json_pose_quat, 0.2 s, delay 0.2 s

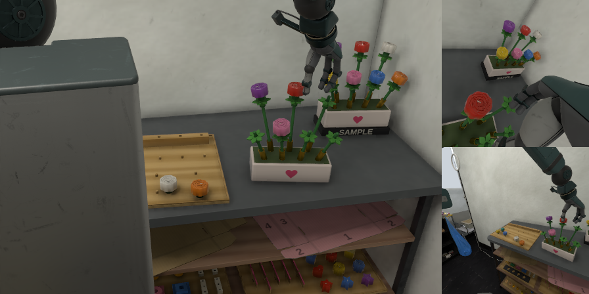R 452 -567 253, 3 14 -99, 42 -90 -12, 50, tips 15 14 124, 24 80 126, 6 79 125. Base. Camera -433 -96 669, 83 -23 -51, -26 -97 2
{"arm": {"position": [0.452, -0.567, 0.253], "rotation": [0.067, -0.974, -0.215, -0.029], "gripper": 0.050, "thumb": [0.015, 0.014, 0.124], "index": [0.024, 0.080, 0.126], "middle": [0.006, 0.079, 0.125]}, "base": [0.000, 0.000, 0.000]}

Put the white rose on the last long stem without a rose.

{"arm": {"position": [0.424, -0.472, 0.218], "rotation": [0.053, -0.965, -0.257, -0.019], "thumb": [0.016, 0.014, 0.124], "index": [0.023, 0.080, 0.126]}}
